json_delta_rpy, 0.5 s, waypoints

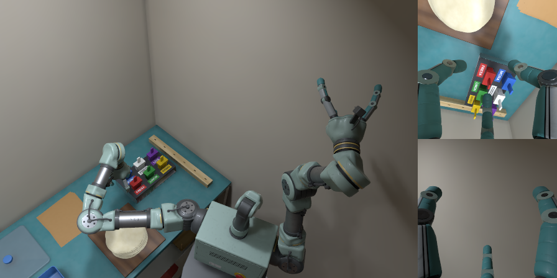R 228 -145 982, 96 21 18, 27 -86 -44, 142, tips 0 -82 147, 71 41 147, -71 41 147. L 114 580 245, 1 1 -100, -48 88 0, 73, tips 0 44 147, 38 -22 146, -38 -22 147. Base. Camera -511 -8 1533, 62 19 -76, 37 -93 7

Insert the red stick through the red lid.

{"right": {"position": {"x": -0.5, "y": 0.0, "z": 0.0}, "index": {"index_x": -0.1, "index_y": 0.0, "index_z": 0.0}, "middle": {"middle_x": 0.1, "middle_y": 0.0, "middle_z": 0.0}}, "left": {"position": {"x": -79.3, "y": -1.7, "z": -9.4}, "rotation": {"roll": -0.5, "pitch": 0.8, "yaw": 10.5}, "thumb": {"thumb_x": 0.0, "thumb_y": 0.1, "thumb_z": 0.0}, "index": {"index_x": 1.1, "index_y": -0.6, "index_z": -0.1}, "middle": {"middle_x": 0.0, "middle_y": 0.3, "middle_z": -0.1}}, "base": {"forward": -0.4, "left": 0.2, "turn_left": 0.0}}
